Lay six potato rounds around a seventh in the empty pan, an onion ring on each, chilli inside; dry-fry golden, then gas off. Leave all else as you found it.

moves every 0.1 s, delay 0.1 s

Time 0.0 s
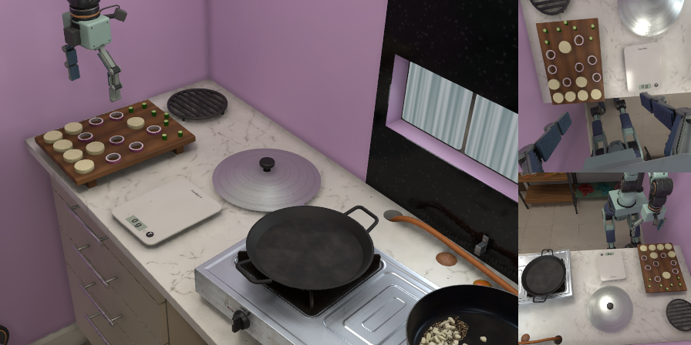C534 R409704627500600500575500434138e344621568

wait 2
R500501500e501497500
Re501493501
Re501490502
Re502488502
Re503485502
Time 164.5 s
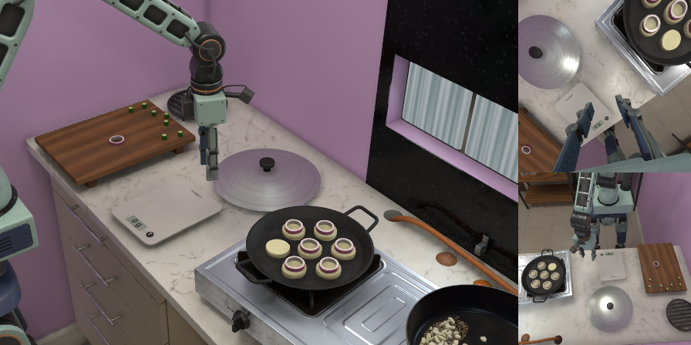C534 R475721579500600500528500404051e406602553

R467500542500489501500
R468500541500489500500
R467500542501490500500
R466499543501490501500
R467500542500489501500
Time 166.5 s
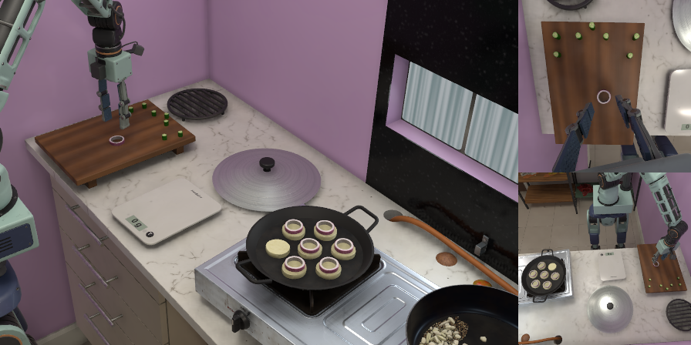C534 R412744661500600499581500441051e397618594

R500505500
hold
hold
hold
hold
R500508500
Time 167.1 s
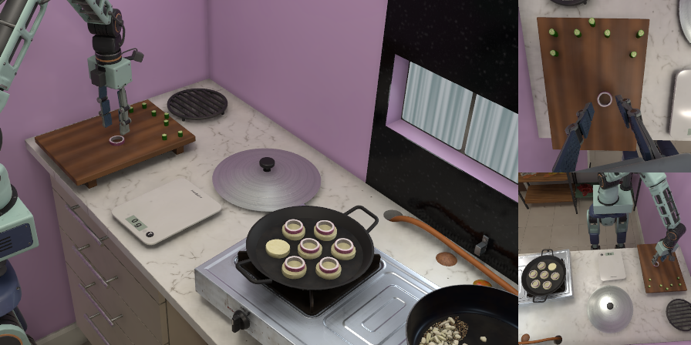C534 R411747661500600500581500441051e397620596

R500516500
R500519500
R500516500
R500511500
R500506500
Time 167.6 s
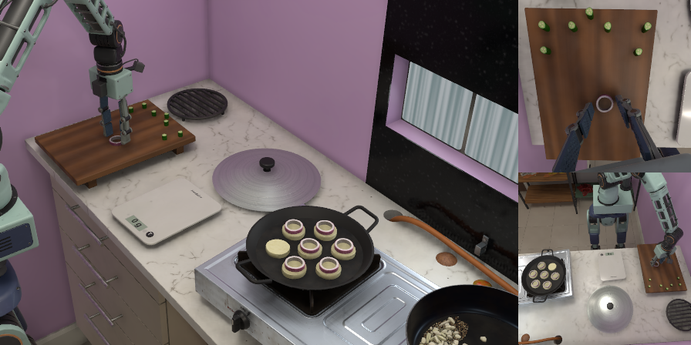C534 R411755661500600500581500441051e398623599

R500503500
hold
hold
R500500500500500500487
hold
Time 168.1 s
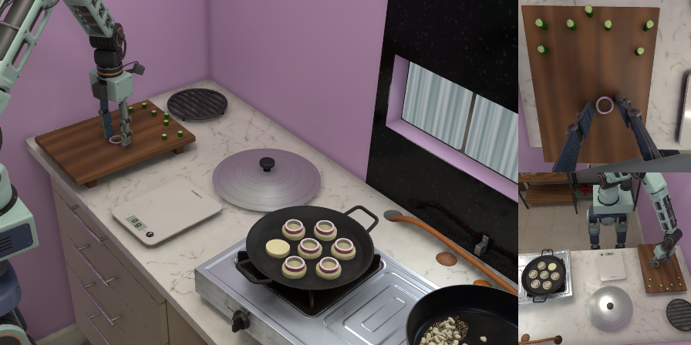C534 R411756661500600500581500441051e399624600

hold
hold
hold
hold
R500491500
R500482500
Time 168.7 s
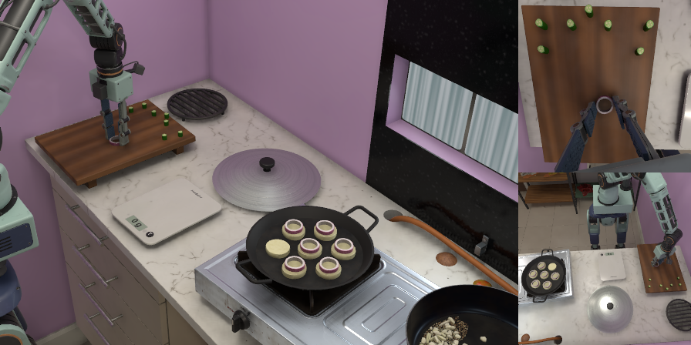C534 R411756661500600500581500441038e399624600

R500480500
R500483500
R500490500
hold
hold
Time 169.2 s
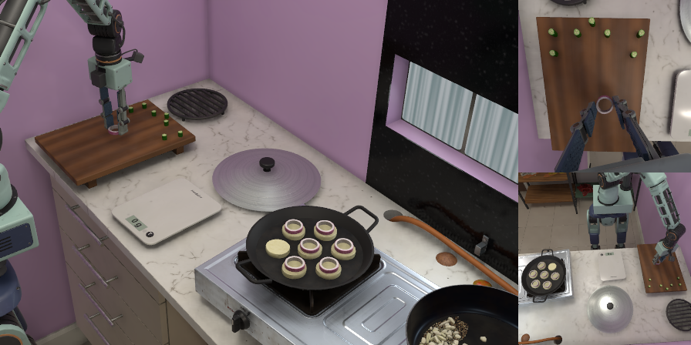C534 R411747661500600500581500441038e397620596

hold
hold
R501489499500501500500
R503476497500502500500
R507465491500504500500
R513462484500506500500
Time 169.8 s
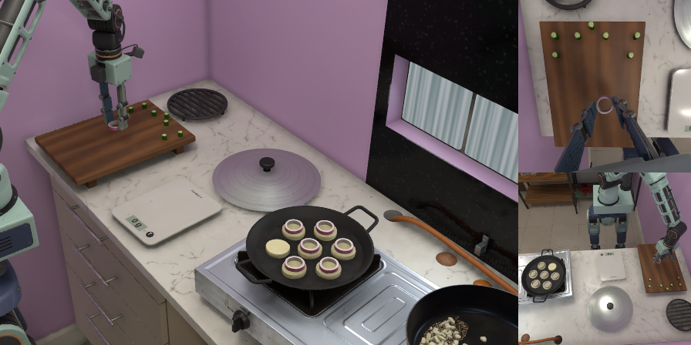C534 R412742661500600500580500440038e396617593

R520464476499507500500
R526469468499507500500
R531476463500508500500
R532483461500509500500
R533489460499509500500
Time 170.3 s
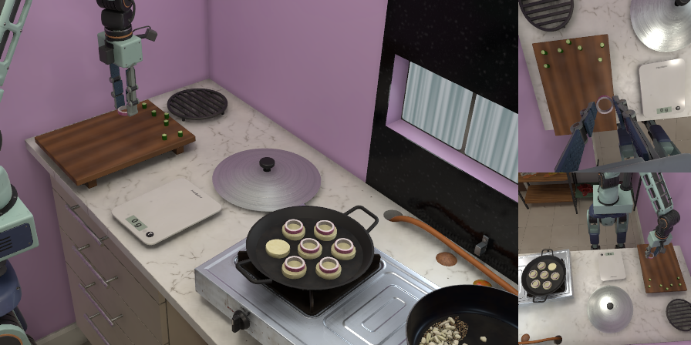C534 R423724646500600501571500430038e395606578

R534493459499509500500
R533496460499509500500
R534498459499509500500
R534499458499510500500
R534500458500510500500
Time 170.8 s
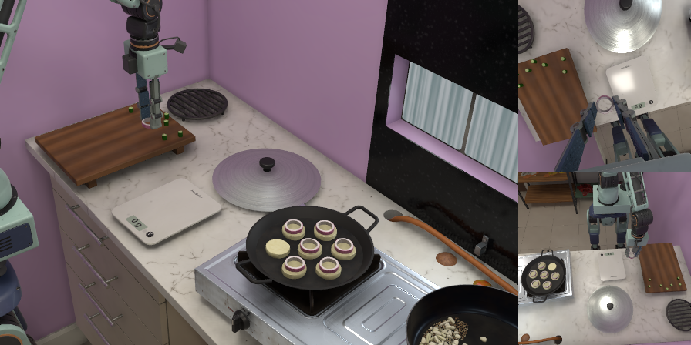C534 R442720623500600500558500419038e397601566

R534500459500510500500
R534500459499510500500
R534500459499510500500
R534500459500510499500
R534500458500510499500
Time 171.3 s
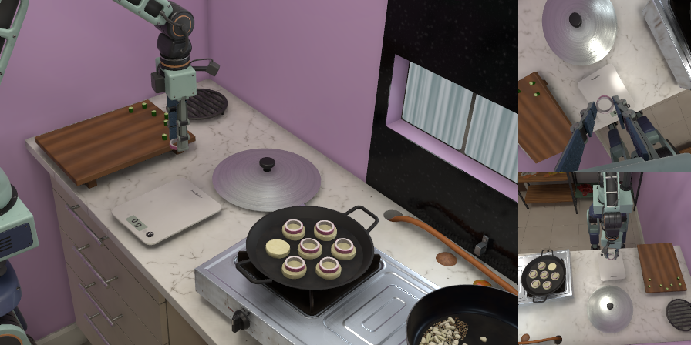C534 R460720600499600500541500409038e401601559

R533500459499510500500
R534500459499510500500
R534501460500509500500
R534500459500509499500
R534500459500509499500
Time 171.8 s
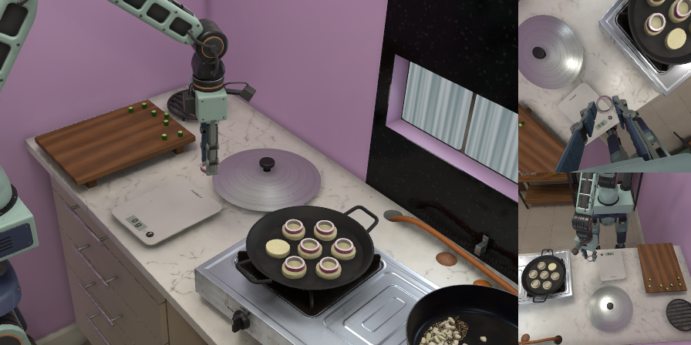C534 R479720577499600500523500403038e409603553

R534500459500509500500
R534500458499508500500
R533501459499508499500
R533501459500508499500
R534502459500507499500
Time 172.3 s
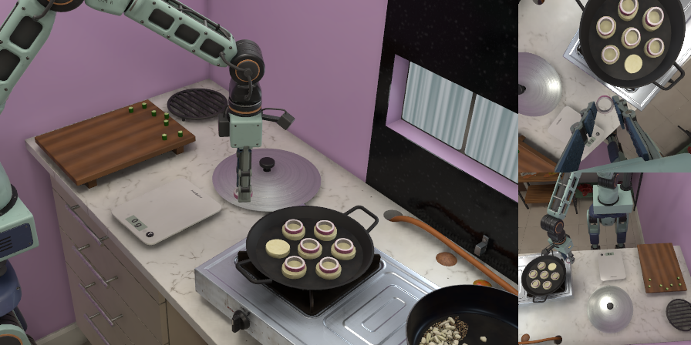C534 R497720554499600500507500400038e420609547

R533505460500506500500
R526510468500504500500
R519513477
R511512488
R504509495
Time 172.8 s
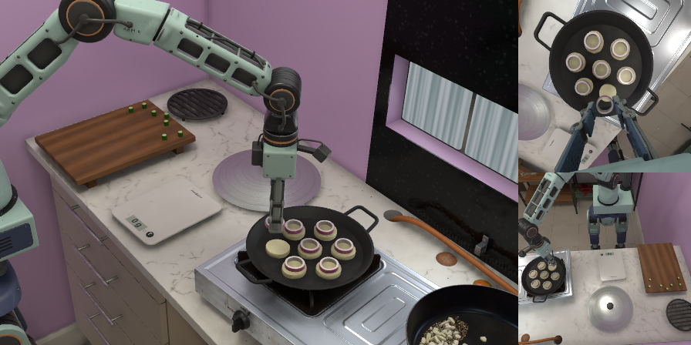C534 R513724535499600501498500400038e433620540

R501505499
hold
hold
hold
hold
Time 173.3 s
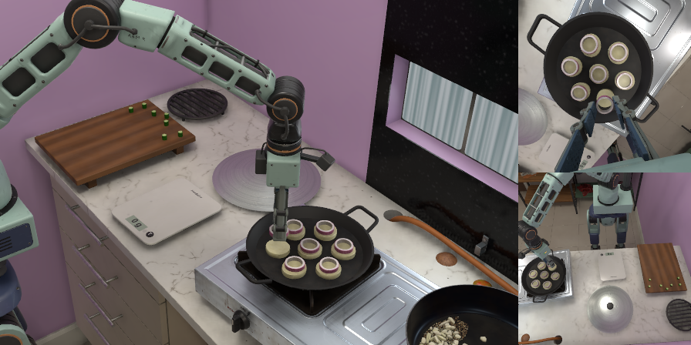C534 R514727534500600500498500400038e434621540

R499508500
R499516500
R500518501e504506497
R499516501
R499512500
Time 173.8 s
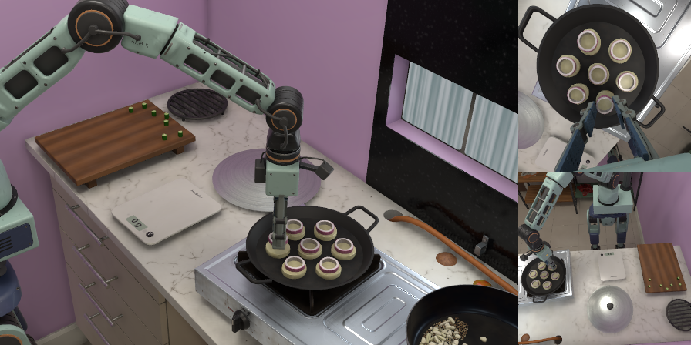C534 R514733534500600500498500400038e435623539

R500507500500500500508
hold
hold
hold
hold
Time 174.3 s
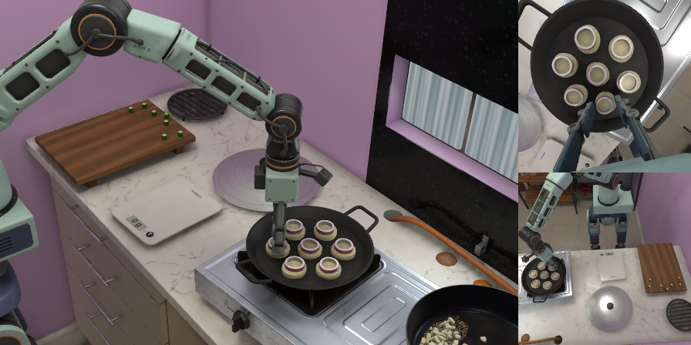C534 R513736534500600500498500400046e436624539

hold
R500490500
R499480503
R494474512500499500500
R489473524500498500479
R483477536500495500500
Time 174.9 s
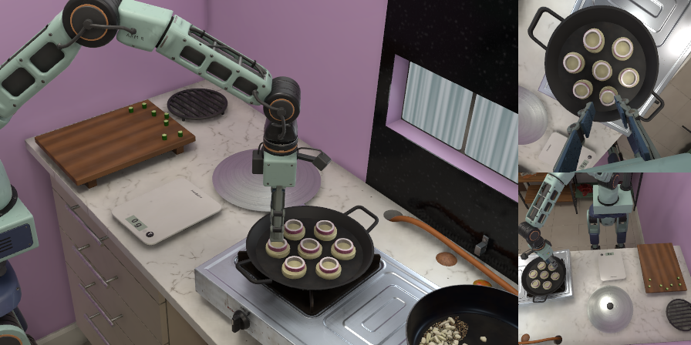C534 R512727537500600500499500400046e433621540

R479484545499492500500
R478491550499491500500
R477495551500491501500
R476498550500490501500
R477500550500489500500
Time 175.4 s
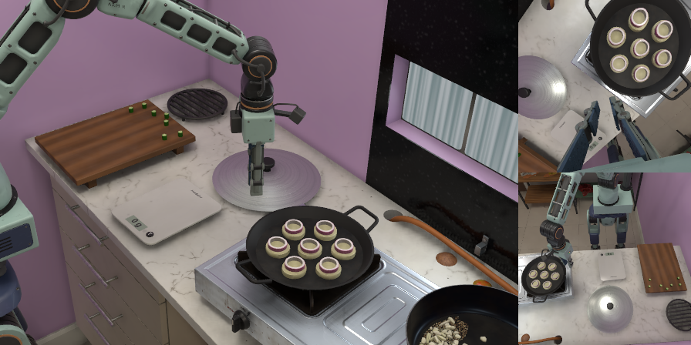C534 R500720563500600499514499401025e423612549

R478500550501489500500
R477500549501489501500
R477500549500489501500
R477500550500488500500
R477500550500488500500
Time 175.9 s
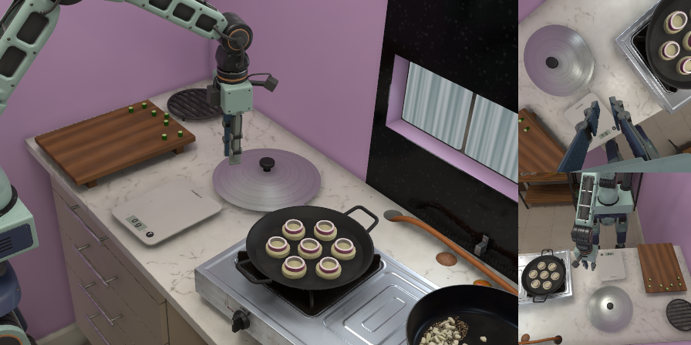C534 R488721591500600499535499406025e417610559

R477500550501488500500
R477500550501488500500
R477500550500488500500
R477500550500488500500
R477501551501487501500
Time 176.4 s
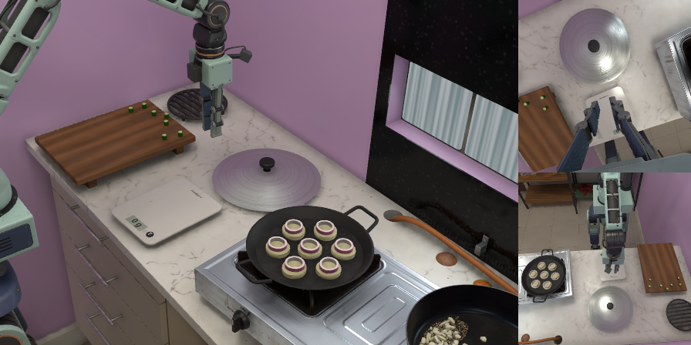C534 R475720619500600499556499417025e414611569

R478501550501488501500
R478503549500489500500
R477507550500489499500
R477511549501489500500
R478516548501490500500
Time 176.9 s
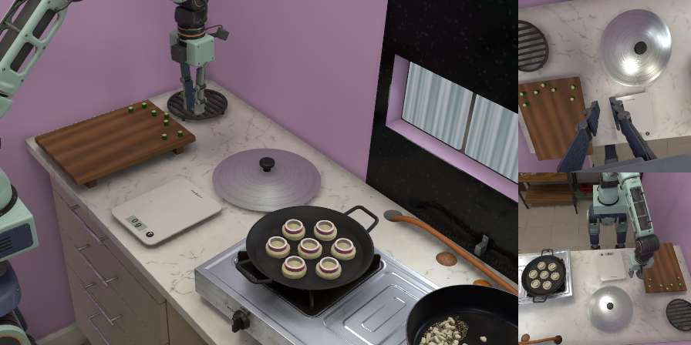C534 R463723646500600499573499431025e413618582

R480522545501491500500
R482531539501491500500
R486537532501492500500
R491536520501495500500
R496532510
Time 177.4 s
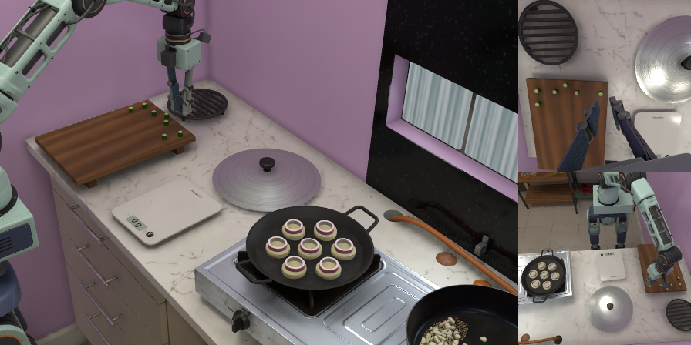C534 R453738668500600499583500445025e413633597

R499522504
R500513501
R500505500
R500502499500499500500
R500500500
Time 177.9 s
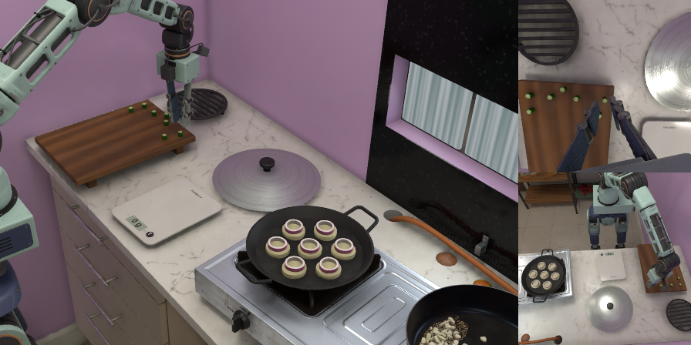C534 R453747670500600500584500445025e414638601

hold
hold
hold
R500507500
R500514500
R500517500
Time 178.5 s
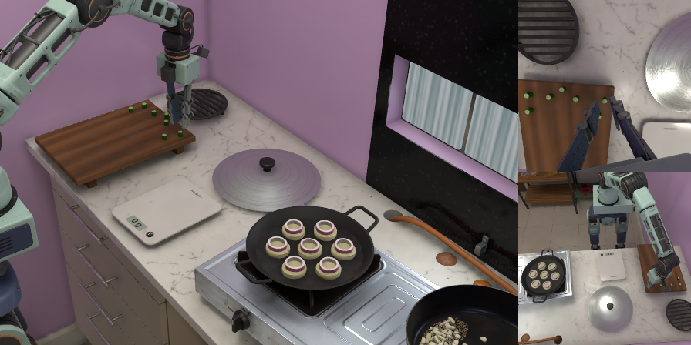C534 R452749670500600500584500446025e414639601

R500514500
R499510500
R500506500
R500502500
hold
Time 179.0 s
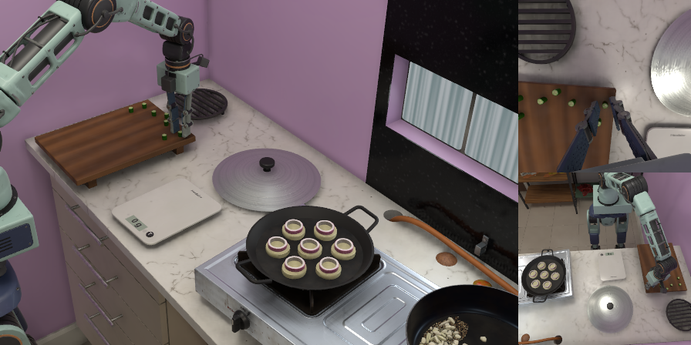C534 R452755670500600500584500446025e415642602

R500500500500501500487
hold
R500500500500500500500
hold
hold
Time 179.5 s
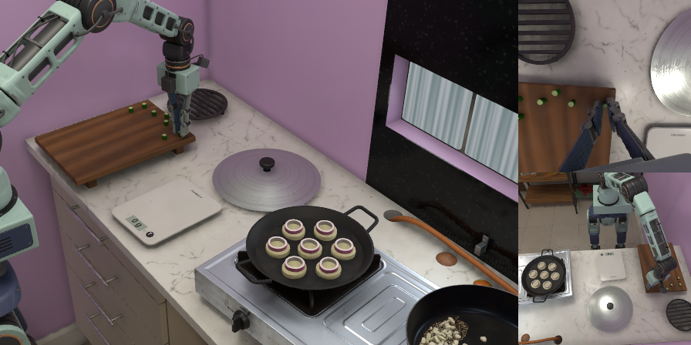C534 R452755670500600500584500445013e415643602

hold
R500491500
R500482500
R500479500
R500484500
R500491500
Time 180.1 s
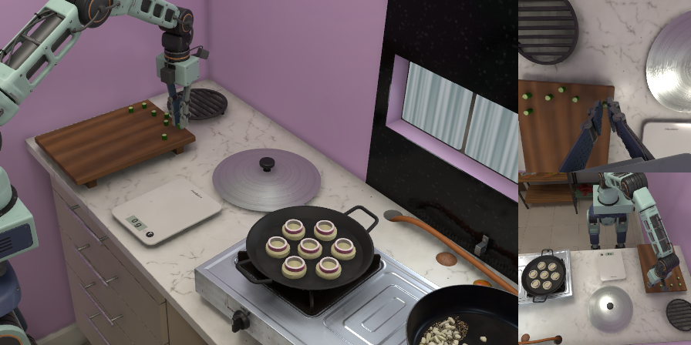C534 R452748670500600500584500445013e414639601

R500497500
hold
hold
R501489499500501500500
R502476496500503500500
R506465489500505500500
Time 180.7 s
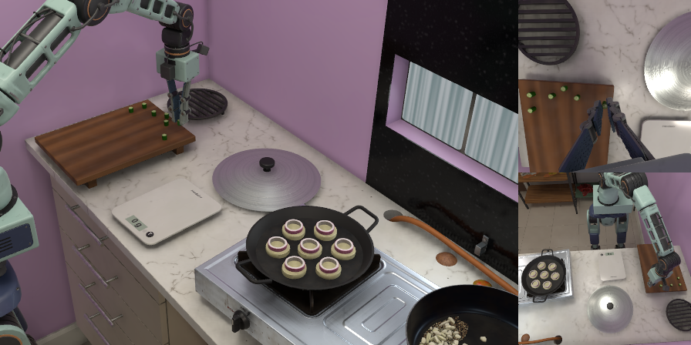C534 R453745670500600500583500445013e414637600

R511461480500506500500
R517463470500508500500
R521470463499509500500
R524478458499509500500
R526485455500509500500
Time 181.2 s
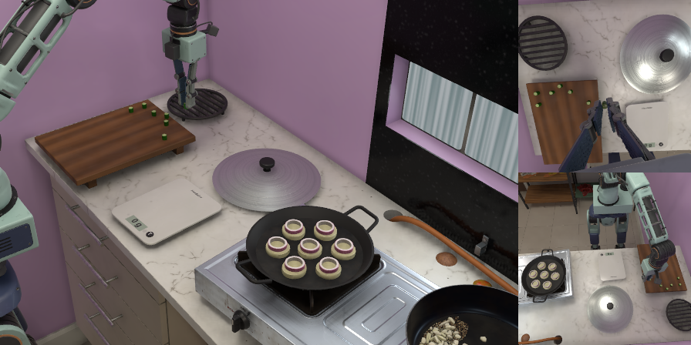C534 R459726657500600500575500434013e412624589

R527491454500510501500
R527494453499511501500
R527497454499510500500e508491477
R528499453499510500500
R528500452500511500500
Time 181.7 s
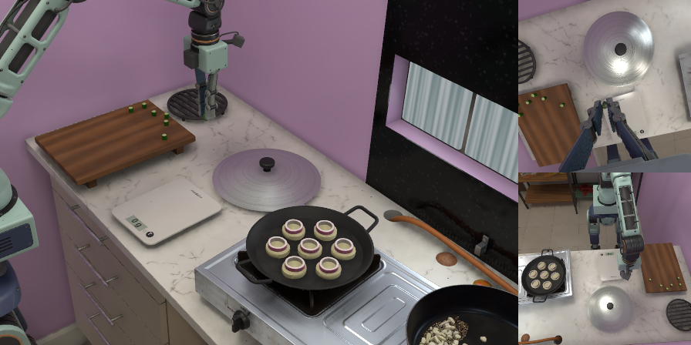C534 R474721631500600500562500421013e415616575

R527500454500511500500
R527499453499512500500
R527500453499512500500
R527501454500511500500
R527500454500511500500
